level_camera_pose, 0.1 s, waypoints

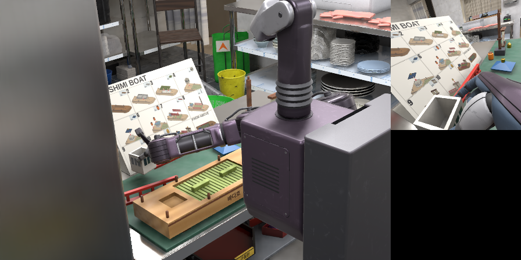R -201 749 1472, -64 59 49, 60 0 80, 38, tips 12 1 105, 13 65 106, 5 37 54, -8 34 49, -18 33 44. Base. Camera 1673, -3 42 91, 100 7 0
R450687618436559549560500580038t500500500i500500500m500500500r500500500l500500500 B500500500

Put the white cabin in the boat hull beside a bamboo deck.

R452680614428558537545500589023t500509501i501492499m500500499l500501500
